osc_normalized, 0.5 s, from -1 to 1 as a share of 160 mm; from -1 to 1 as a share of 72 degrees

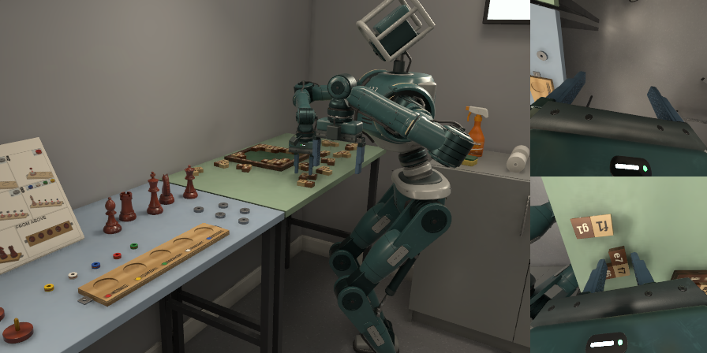R 332 -66 838, 0 0 -100, 96 -29 0, 43. L 266 439 1013, 0 1 -100, -86 50 0, 110. Base. Camera 406 1660 1373, 4 -95 -31, -100 -5 2

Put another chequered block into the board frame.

[0.001, 0.002, -0.097, 0.000, 0.000, 0.000, 0.21, 0.000, 0.000, 0.000, 0.000, 0.000, 0.000, -1.00, 0.000, 0.000, 0.000]
